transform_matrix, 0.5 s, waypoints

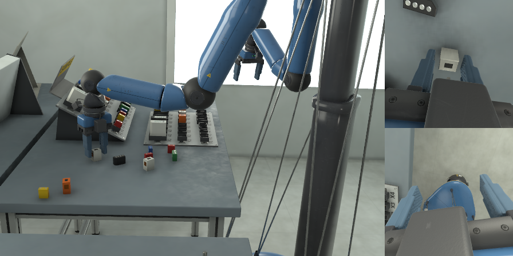R 364 -384 143, 17 -10 -98, -57 -82 -2, 94. L 500 405 25, 0 0 -100, 32 95 0, 43. Base. Camera -440 1363 588, 49 -80 -34, -85 -53 4
right matrix: 0.804 -0.568 0.174 0.364 -0.560 -0.823 -0.101 -0.384 0.200 -0.016 -0.980 0.143; gripper: 0.094
left matrix: -0.947 0.320 0.001 0.500 0.320 0.947 0.003 0.405 0.000 0.003 -1.000 0.025; gripper: 0.043
base: 0.000 0.000 0.000

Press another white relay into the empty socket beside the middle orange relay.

left matrix: -0.947 0.322 -0.001 0.499 0.322 0.947 0.003 0.404 0.001 0.002 -1.000 0.027; gripper: 0.000
